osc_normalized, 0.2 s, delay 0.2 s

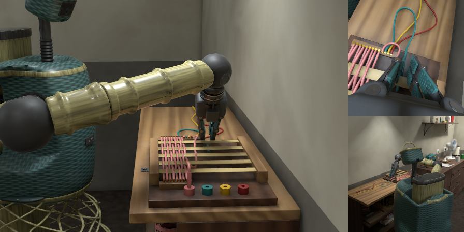R 660 -142 59, -18 47 -86, 94 35 0, 16. Base. Camera 925 -1334 432, -28 92 -26, 96 29 0

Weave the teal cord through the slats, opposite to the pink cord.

[0.011, -0.057, 0.108, 0.015, 0.002, -0.001, 0.71, 0.000, 0.000, 0.000]
